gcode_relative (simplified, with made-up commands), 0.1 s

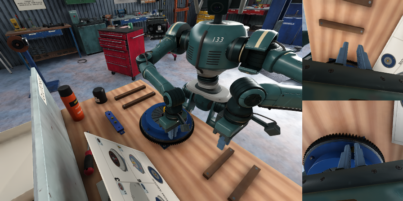R 457 101 92, -1 1 -100, 99 -15 -1, 10. L 418 290 180, 1 0 -100, 99 -13 1, 22. Base. Camera 778 347 593, -52 -61 -60, -74 68 -5

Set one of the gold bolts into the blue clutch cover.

T1 G91 G1 X0.5 Y0.5 Z-0.3 A0.0 B0.0 C-2.9 S0.0
